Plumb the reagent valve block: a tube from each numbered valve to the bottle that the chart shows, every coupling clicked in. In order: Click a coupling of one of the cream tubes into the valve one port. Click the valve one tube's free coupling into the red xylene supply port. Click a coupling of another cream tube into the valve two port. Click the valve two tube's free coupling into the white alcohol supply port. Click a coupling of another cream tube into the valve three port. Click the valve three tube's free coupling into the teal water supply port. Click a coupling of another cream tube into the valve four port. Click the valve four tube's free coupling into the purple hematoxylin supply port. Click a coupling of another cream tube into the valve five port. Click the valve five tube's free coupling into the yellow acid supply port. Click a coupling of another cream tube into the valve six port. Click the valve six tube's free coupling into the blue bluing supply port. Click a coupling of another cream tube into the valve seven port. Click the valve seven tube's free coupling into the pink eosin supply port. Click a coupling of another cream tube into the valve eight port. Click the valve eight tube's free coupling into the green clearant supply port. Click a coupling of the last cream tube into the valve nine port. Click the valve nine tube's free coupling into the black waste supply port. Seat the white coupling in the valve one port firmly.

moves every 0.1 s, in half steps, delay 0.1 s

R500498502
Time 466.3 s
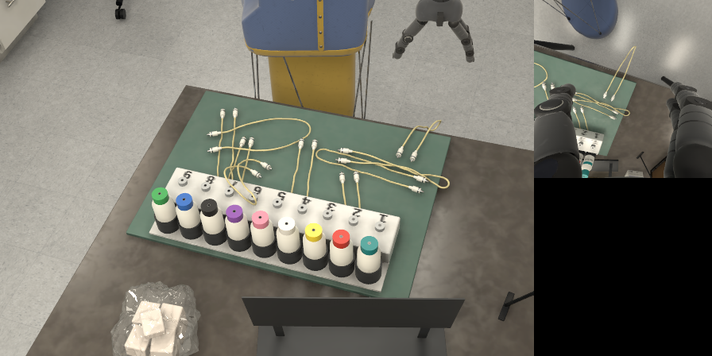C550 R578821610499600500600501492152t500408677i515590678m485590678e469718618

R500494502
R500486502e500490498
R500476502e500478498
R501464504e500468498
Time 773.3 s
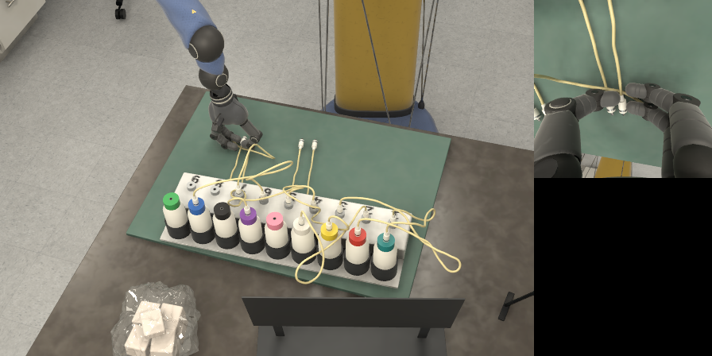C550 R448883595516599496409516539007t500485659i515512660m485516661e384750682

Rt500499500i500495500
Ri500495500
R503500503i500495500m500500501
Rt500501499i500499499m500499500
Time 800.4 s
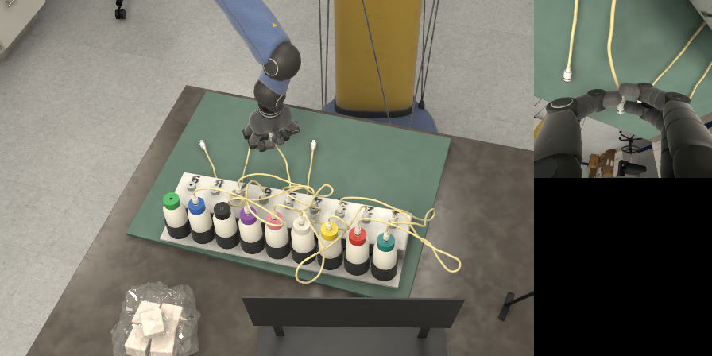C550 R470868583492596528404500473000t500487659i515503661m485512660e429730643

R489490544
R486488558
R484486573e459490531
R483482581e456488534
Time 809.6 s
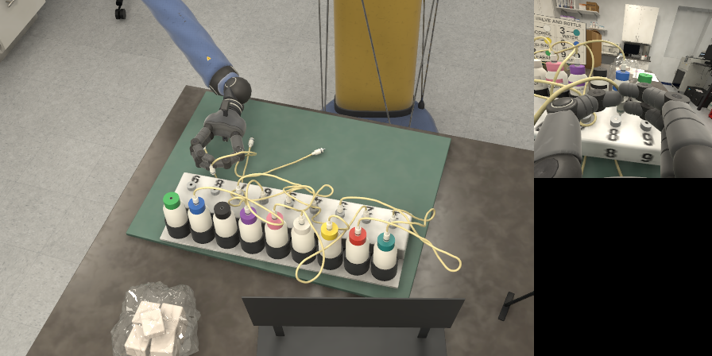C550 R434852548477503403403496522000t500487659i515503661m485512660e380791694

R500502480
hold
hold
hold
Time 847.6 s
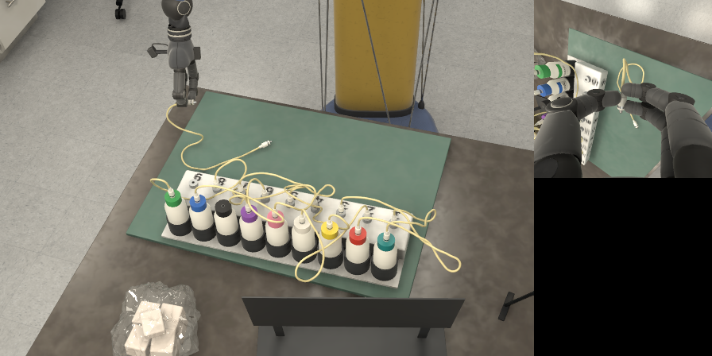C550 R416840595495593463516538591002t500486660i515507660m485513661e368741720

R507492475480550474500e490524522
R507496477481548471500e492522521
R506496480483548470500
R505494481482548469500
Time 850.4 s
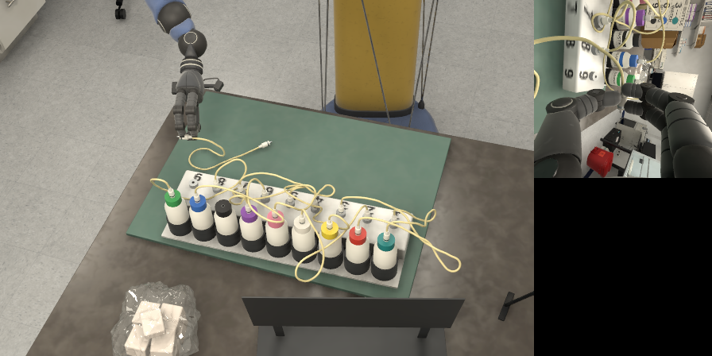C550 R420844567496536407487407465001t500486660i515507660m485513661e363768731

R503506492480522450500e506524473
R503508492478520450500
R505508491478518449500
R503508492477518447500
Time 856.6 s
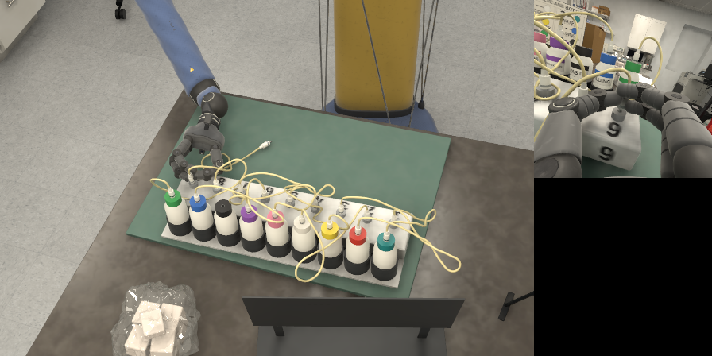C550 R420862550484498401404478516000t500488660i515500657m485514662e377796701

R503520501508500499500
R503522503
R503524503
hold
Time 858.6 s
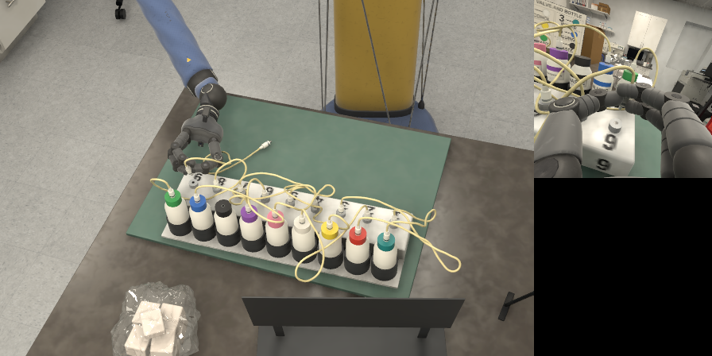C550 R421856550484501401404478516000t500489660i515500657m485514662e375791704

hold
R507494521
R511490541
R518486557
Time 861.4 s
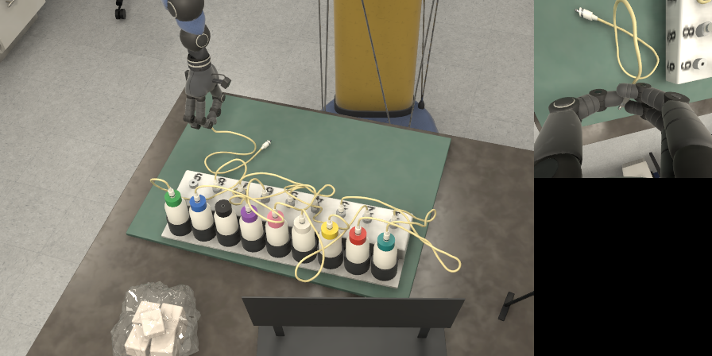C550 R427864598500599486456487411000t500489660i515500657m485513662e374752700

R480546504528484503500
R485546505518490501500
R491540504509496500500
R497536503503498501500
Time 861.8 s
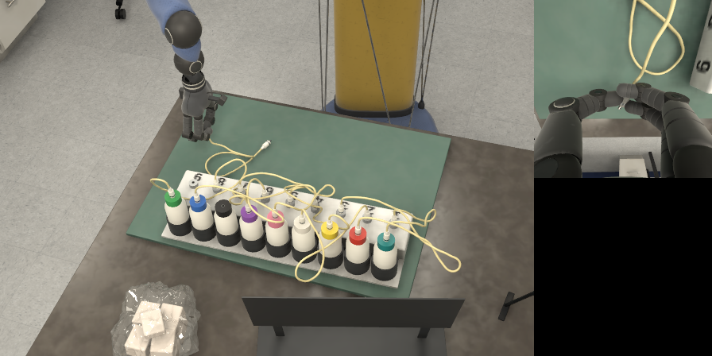C550 R423874599500600500463500407000t500489660i515500657m485513662e378755691

R501534502
R503534503
R503528501e505514491
R501516502t500507496i500497499m500492497e504506494
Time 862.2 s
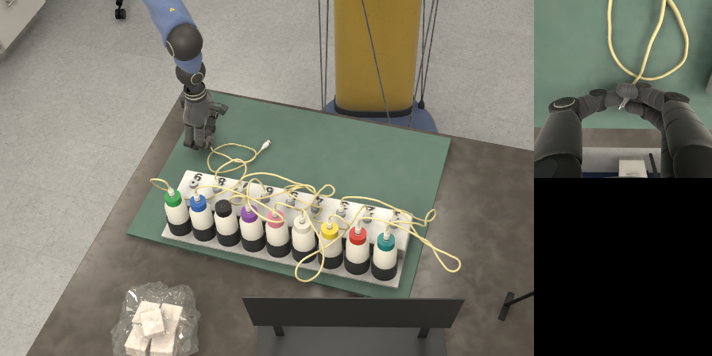C550 R423882599500600500464500407000t500489660i515500657m485514662e379758689

R502504504t500499500i500501500m500499500
R502500504t500498500i500502500m500502500
Rt500497500i500504500m500503500
Rt500497500i500505501m500504500
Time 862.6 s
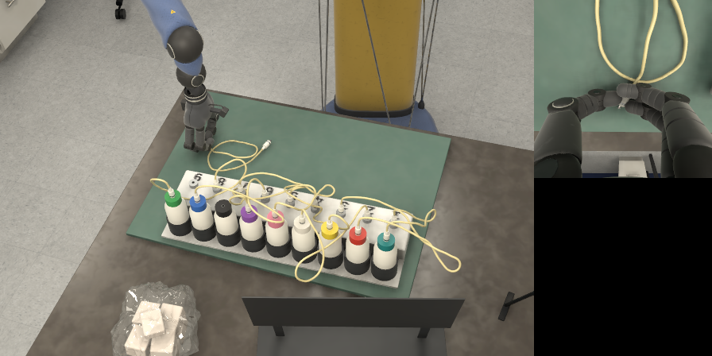C550 R423883599500600500464500407000t500487660i515500657m485515662e379758689

Rt500492500i500516502m500508499
Rt500489499i500519502m500511498
Ri500523503m500506498
Ri500524504m500502499
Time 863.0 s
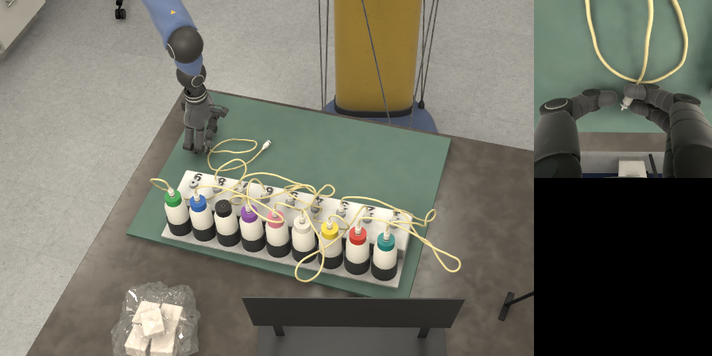C550 R423883599500600500464500407018t500478659i515513656m485524661e379758689

Ri500515503
Ri500501502
Ri500496502
R501490502i500495501
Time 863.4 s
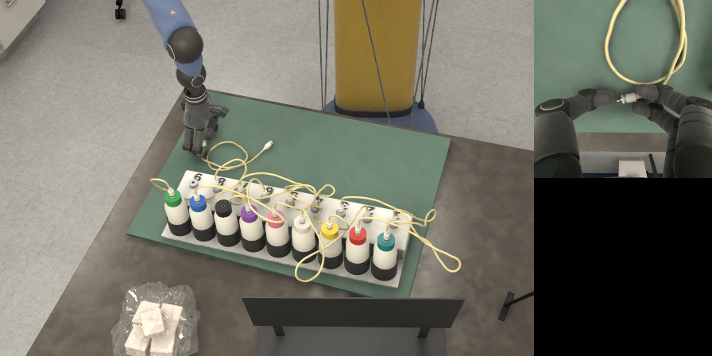C550 R423883599500600500464500407029t500474659i515528660m485524660e379758689

R498480505i500495501
R492462506i500497500
R486444508
R486434508i500500499
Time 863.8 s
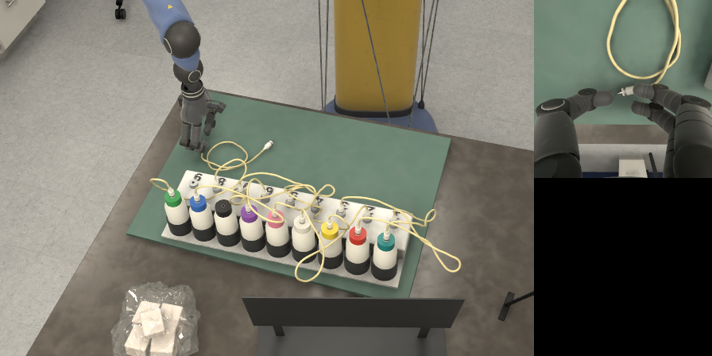C550 R421877599500600500464500407027t500474659i515524661m485524660e378756691

R484432509e497468512
R487442506e501456506
R491458504e502466504
R497476503e501484502
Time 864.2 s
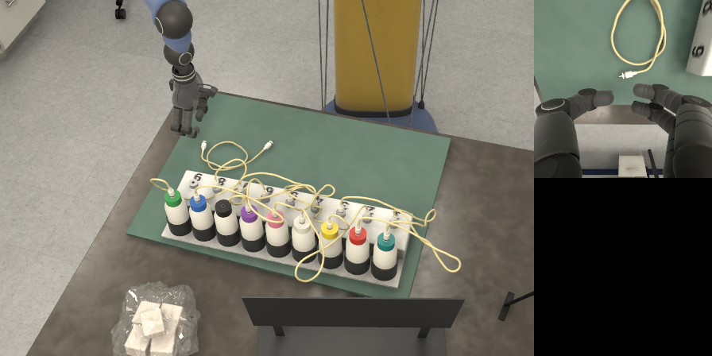C550 R418865601500600499464499407027t500475659i515524660m485524660e376749696

hold
hold
R503496503500498500500
R509492511500484500500
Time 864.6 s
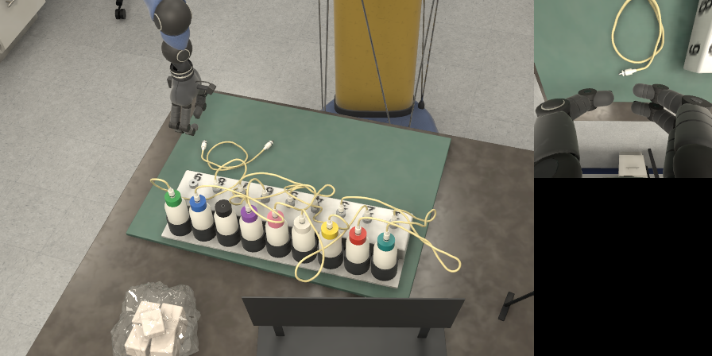C550 R417863601500600500464500407027t500475659i515524660m485524660e376747696

R515490520500468500500
R517492525501454502500
R518494527501442502500e497492508
R519496529500428500500e496492511
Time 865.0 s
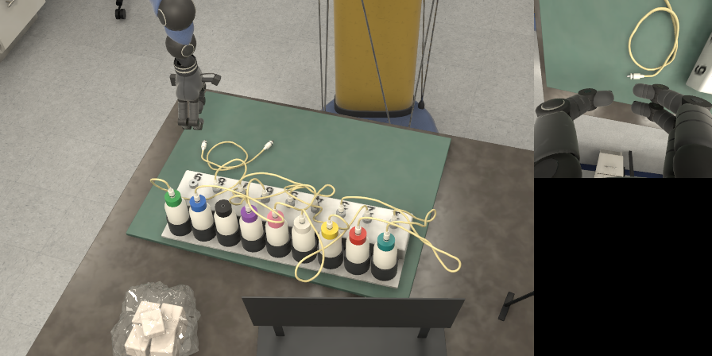C550 R420862605499600500491500400027t500475659i515524660m485524660e375746698

R521496532500418500500e492498517
R521496534500410500500e495498513
R521496534500408500500e495498513
R520496531500408500500e495496513
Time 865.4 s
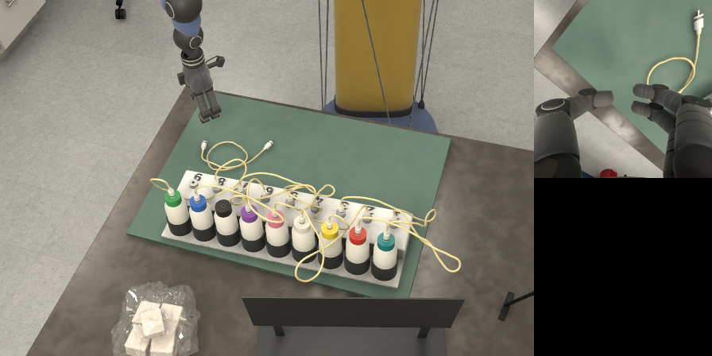C550 R424862612500600500553500415027t500475659i515524660m485524660e374744701

R519496529500406500500e495496513
R518496527501406502500e497498508
R517498525501406502500e498498505
R515498520500406500500e497496508
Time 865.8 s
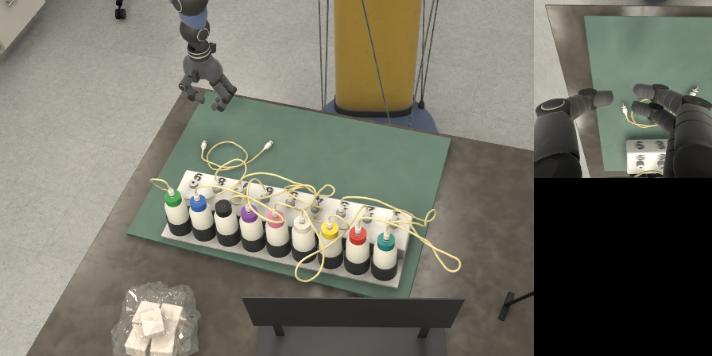C550 R428862618499600500596501472027t500475659i515524660m485524660e373743704

R513498516500406500500e497496508
R509498511500408500500e498496505
R508498508500408500500e502494499
R506500504500406500500
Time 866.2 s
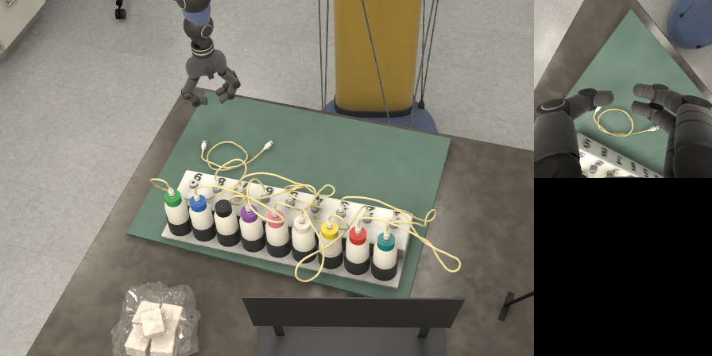C550 R430862621500600500587500550027t500475659i515524660m485524660e373741705

R506500498498406501500
R503500492498406501500e505494491
R500498489499406503500
R498498486499408503500
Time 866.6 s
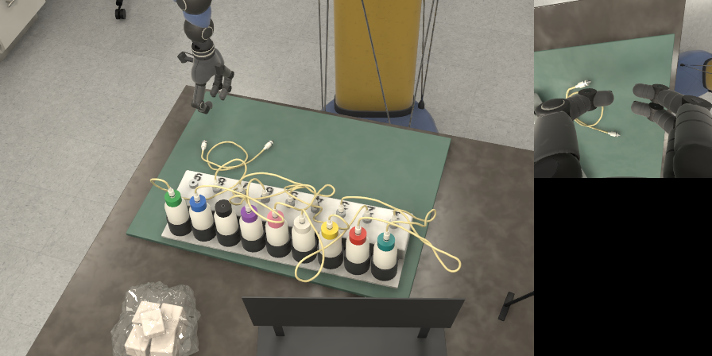C550 R430863619500600499540500592027t500475659i515524660m485524660e373740704

R497500484500412500500e507496486
R494500481500412500500e509490485
R492500477498410501500e512486482
R491500474498410501500
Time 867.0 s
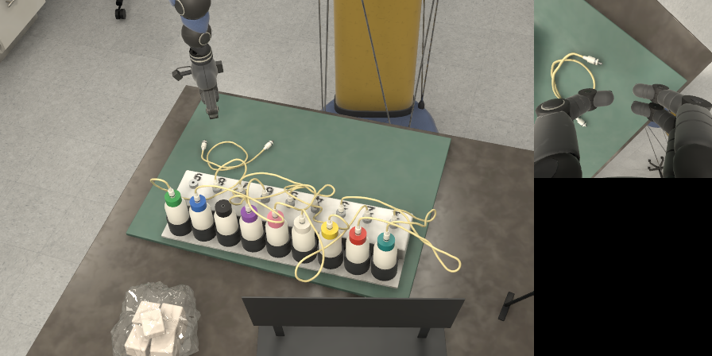C550 R428864614500600500464500593027t500475659i515524660m485524660e376736700

R490500472498412501500
R487502471498412501500
R488500468498414501500e517488473
R488500468500424500500e511506476
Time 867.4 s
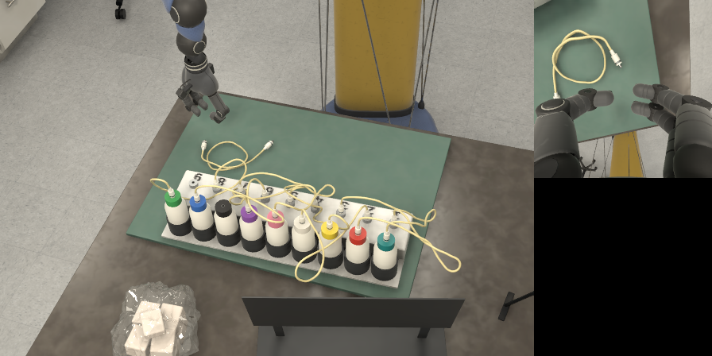C550 R425865608501600500418500557027t500475659i515524660m485524660e378735696

R488500468498434501500e500538485
R487502471498448501500e499540487
R486502473498464501500
R494500481498480501500
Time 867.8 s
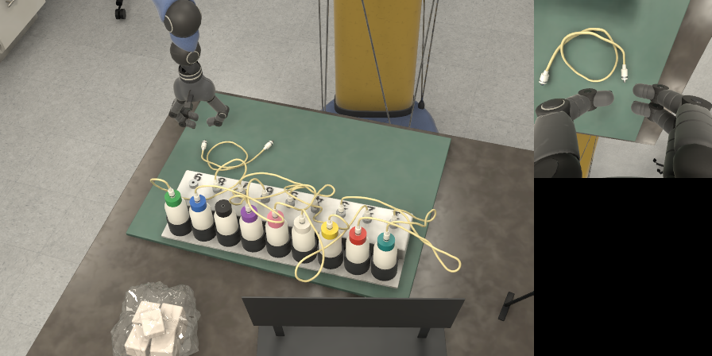C550 R422866600501600500401501512027t500475659i515524660m485524660e380739691

hold
hold
R502498504500500500500
hold
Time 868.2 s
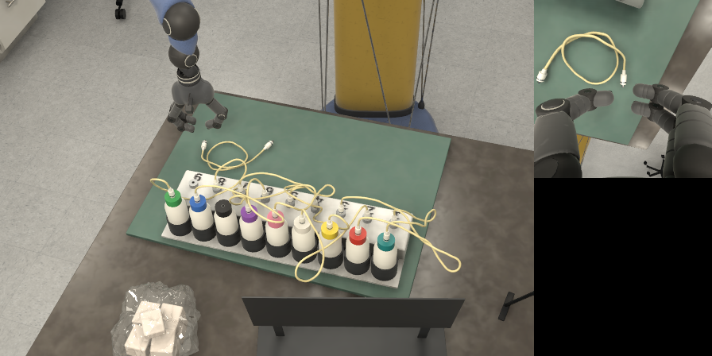C550 R422866599501600500400501508027t500475659i515524660m485524660e380739691

hold
R501504493499500498500
R499514483498500496500
R499526478499500492500
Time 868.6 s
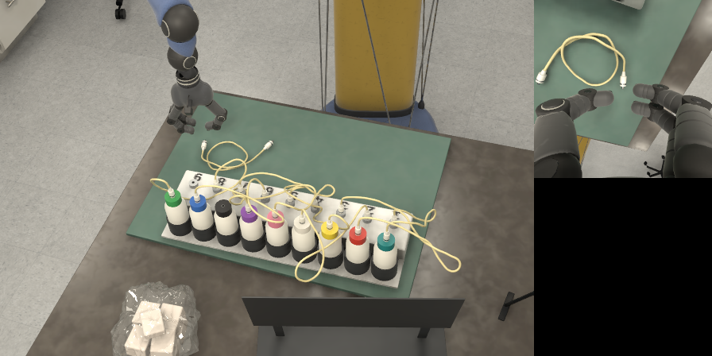C550 R421867597502600500400502508027t500475659i515524660m485524660e380739690

R497534477499502487500
R497536484497502488500
R499534492
R502530499
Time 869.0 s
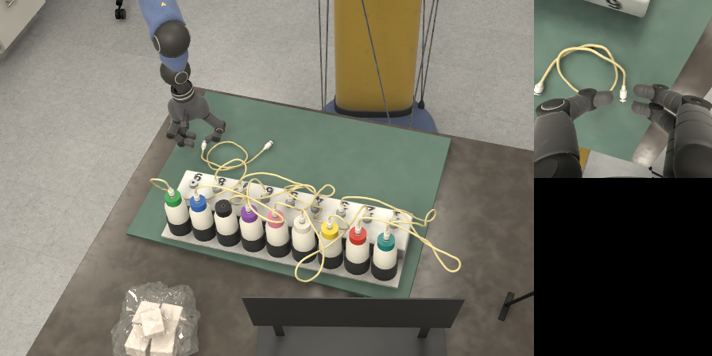C550 R421875593510600500401510509027t500475659i515524660m485524660e381744688

R504526500
R503522501
R501518502t500502500i500498500m500498500
R501512502t500505500i500495500m500495500
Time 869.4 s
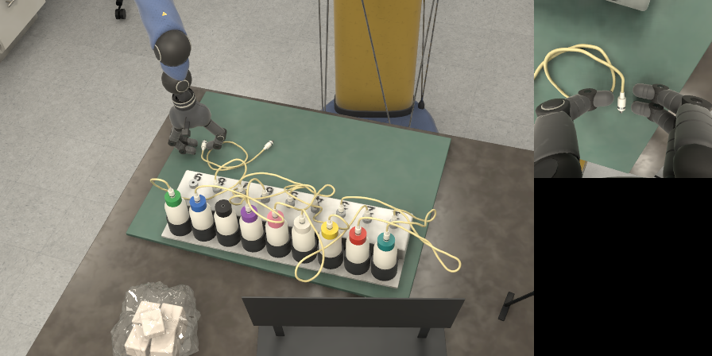C550 R421882593510600499401510509027t500475659i515524660m485524660e381748687

R503508503m500495500
R503504503t500504500i500495500m500495500
Rt500499499i500495500m500495500
Ri500495500m500495500
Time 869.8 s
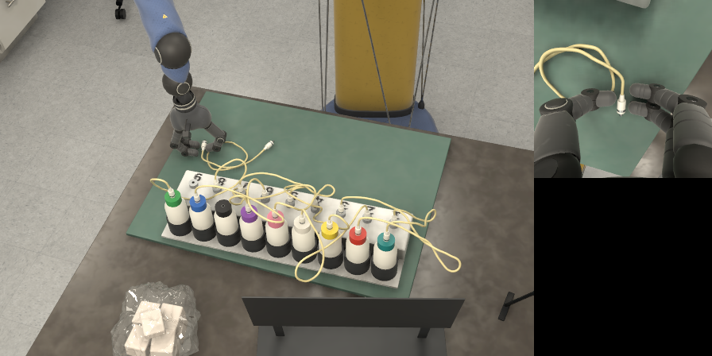C550 R421883592510600499401510509017t500478659i515518660m485519660e381749686

Rt500498500i500495500m500495500
Ri500495500m500495500
Ri500495500m500496500
Ri500495500m500496500
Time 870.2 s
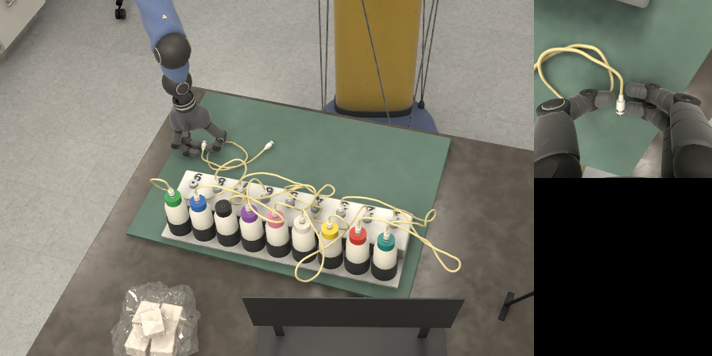C550 R420884592510600499401510509014t500477658i515512660m485513660e381749686

R503498503i500495500m500496500
Ri500495500m500496500
Ri500495500m500496500
Ri500495500m500496500
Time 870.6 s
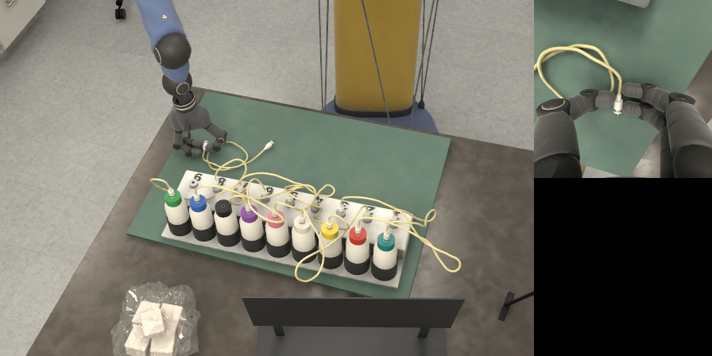C550 R421884592510600499401510509008t500477658i515507660m485509660e381749687

Rm500495500
Rt500504500i500499500m500499500
R503496501t500508498i500497498m500497498
R503492501t500511496i500495496m500495496
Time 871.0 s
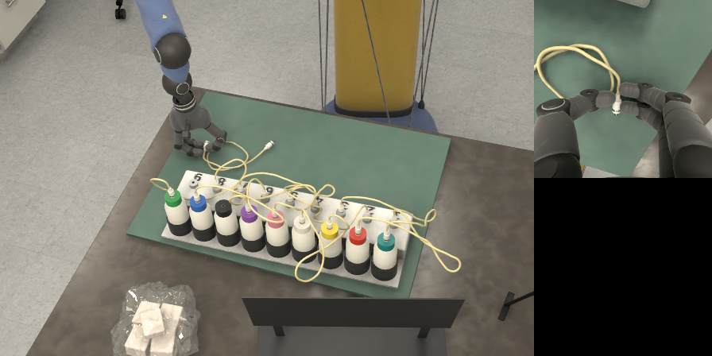C550 R421883592510600499401510509003t500479658i515503660m485507660e381749686

R501486502500500500500t500512496i500493496m500492496
R502478504t500511495
R503470503t500511495i500494497e502488499
R503462501t500511494m500491495e501482502
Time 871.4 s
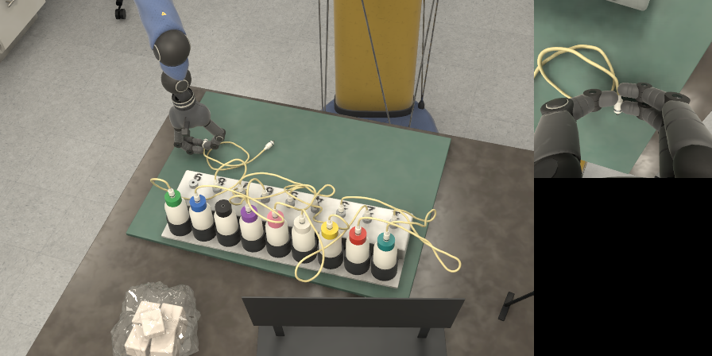C550 R421880593510600499401510509001t500481659i515502659m485507660e381747688

R503454501
R502466504m500490495
hold
hold
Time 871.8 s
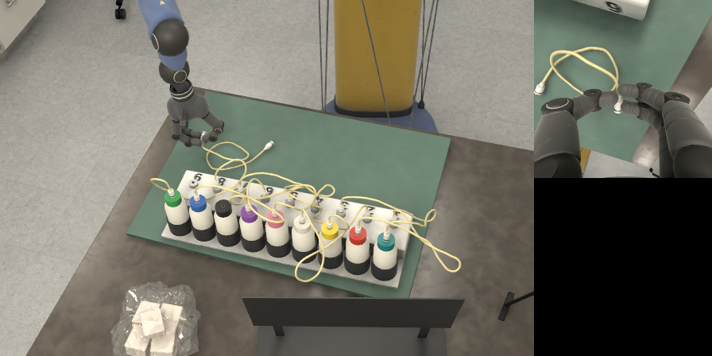C550 R421873593510600499401510509000t500482659i515502659m485507660e380744689

R503498501
hold
R503490503
R503472503t500509495i500495497m500492496
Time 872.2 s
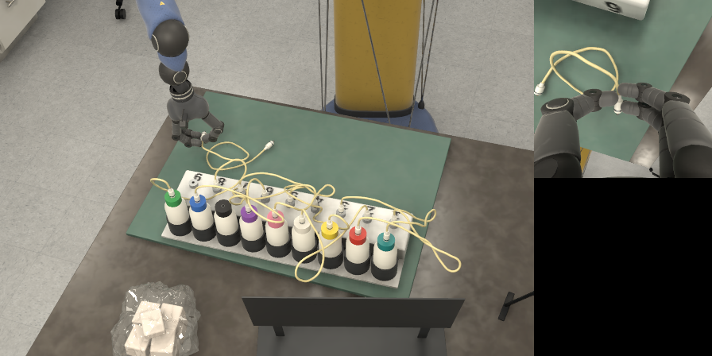C550 R421873592510600499401510509000t500482659i515502660m485507660e380744689

R503452503t500507497i500497499m500494498
R503434501500506500500t500506497
R502428499498518501500i500497498
R502438499496536502500t500507496
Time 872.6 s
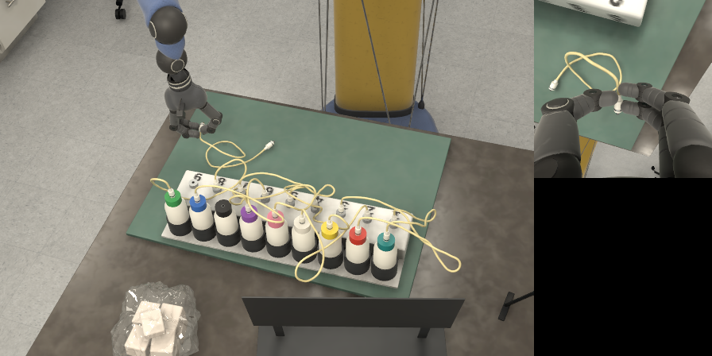C550 R421863592510600498401510513001t500481660i515502661m485507661e379741691

R504450498496550500500t500508496i500496497m500493497e490492522
R504462498493556499500t500509495i500495496m500492496e490498522
R504470498493558499500t500510495i500494496m500491496e488506523
R502476499492560497500t500511494m500490495e485512526
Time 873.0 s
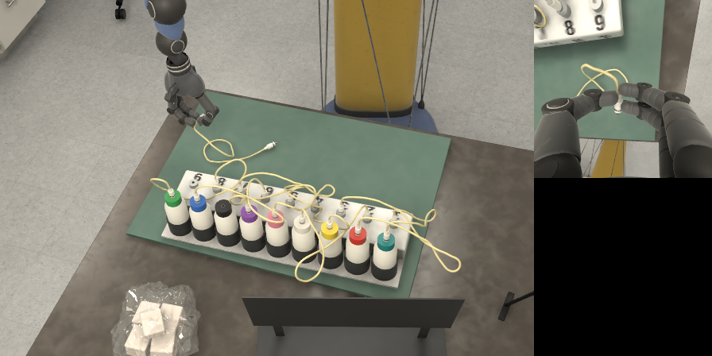C550 R421853591507599490413511548001t500482660i515502660m485507661e377738697

R504478498492558497500i500494496e486512523
R504482500491558495500e489512520
R506482499491558493500e488512523
R504482498488558492500e488514523
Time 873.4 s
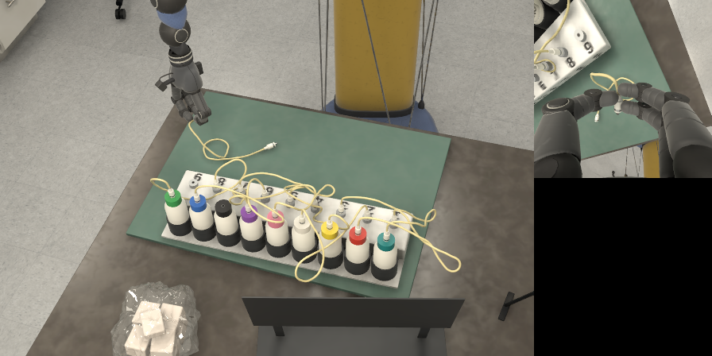C550 R421849591504598481444518581000t500482660i515502660m485507661e374740702

R504484498488558492500e488514523
R504486498487558490500e491512519
R503486497488556488500
R505486496487556486500
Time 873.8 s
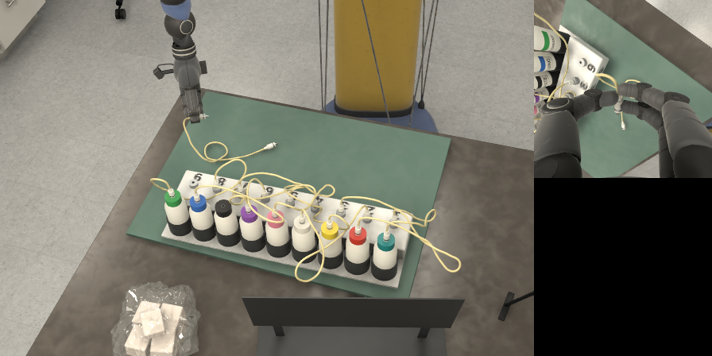C550 R421846589500595470491530595000t500482660i515502660m485507661e371743708

R503488497485556485500
R503488497485556485500
R505490496486556482500
R506490493485554480500e495506513
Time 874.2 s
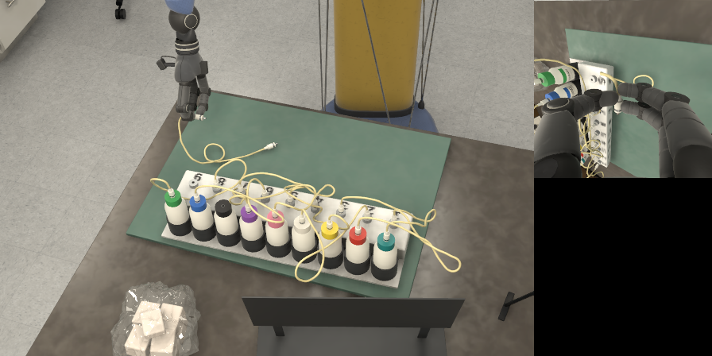C550 R421845588496592462530538588000t500482660i515502660m485507661e370745711

R505490496483554481500e495506513
R503490497483554481500
R505492496482552479500
R504492494481552478500
